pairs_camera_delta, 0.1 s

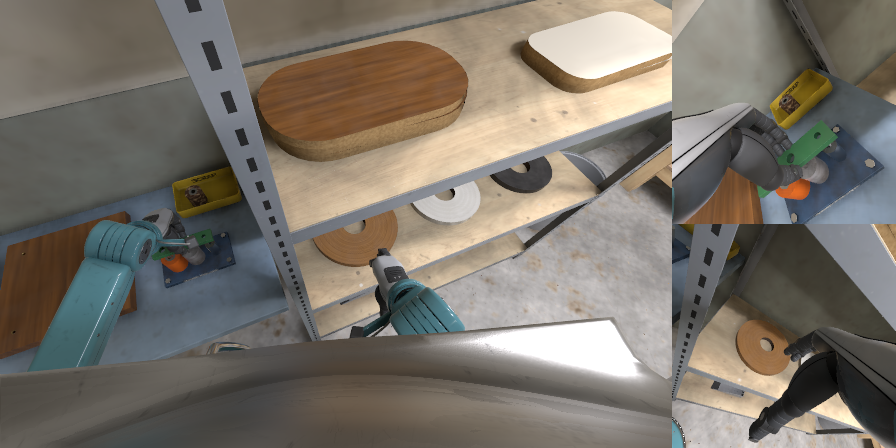R 88 131 587, 0 50 87, -9 -86 49, 96, tips 15 -12 123, 21 106 124, 4 106 125. L -351 40 668, 0 49 87, 38 81 -46, 24, tips 15 -26 124, 20 -65 125, 4 -65 125. Base. Camera 702, 0 -50 -87

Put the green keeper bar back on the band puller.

R: position x=+0 y=+0 z=+0 | L: position x=+0 y=+2 z=+4 rotation rx=+0.7 ry=+0.4 rz=+0.3 grip=-15 thumb thumb_x=+3 thumb_y=-30 thumb_z=-11 index index_x=+0 index_y=+20 index_z=-7 middle middle_x=+0 middle_y=+10 middle_z=-4 | base forward=+0 left=+0 turn_left=+0.0
